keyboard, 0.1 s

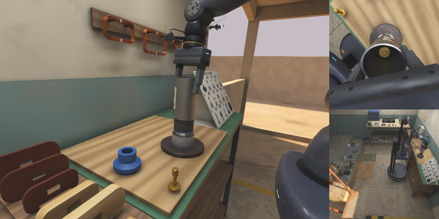R 71 65 534, -11 99 -9, -63 0 78, 73. Base. Camera 281, 1 25 97, 100 -4 0

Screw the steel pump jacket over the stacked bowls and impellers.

> f8 x6
